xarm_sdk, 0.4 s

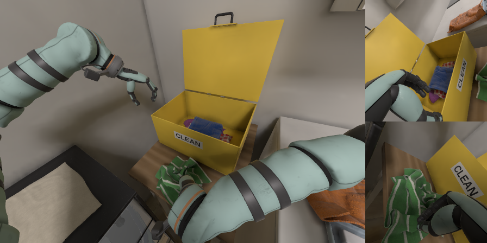R 380 110 47, 1 -1 -100, 89 45 0, 0, tips 12 36 104, 17 44 106, 3 44 105. L 547 298 283, 0 0 -100, -69 73 0, 40, tips 12 -13 104, 18 -65 105, 4 -66 105. Base. Head 20 22. Camera 241 34 474, 72 32 -62, 33 -94 -10
right.set_servo_cartesian([380.4, 110.4, 47.2, 179.9, 0.9, 116.6])
right.set_gripper_position(0)
right.move_thumb(11.9, 35.7, 104.3)
right.move_index(17.5, 43.7, 105.6)
right.move_middle(3.1, 44.2, 104.6)
left.set_servo_cartesian([546.6, 298.1, 283.1, -179.8, -0.1, -136.6])
left.set_gripper_position(421)
left.move_thumb(12.1, -12.9, 104.5)
left.move_index(17.8, -65.3, 105.1)
left.move_middle(3.5, -65.5, 105.2)
base.move(0.0, 0.0, 0.0)
head.move(20.1, 22.0)

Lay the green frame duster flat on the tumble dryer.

right.set_servo_cartesian([397.1, 105.9, 75.1, 179.7, 3.9, 123.9])
right.set_gripper_position(112)
right.move_thumb(12.8, 26.4, 104.3)
right.move_index(17.7, 51.9, 105.5)
right.move_middle(3.1, 51.6, 105.4)
left.set_servo_cartesian([546.5, 298.1, 283.0, -179.8, -0.1, -136.6])
left.set_gripper_position(422)
left.move_thumb(12.2, -12.6, 104.5)
left.move_index(17.7, -65.3, 105.1)
head.move(20.0, 22.0)
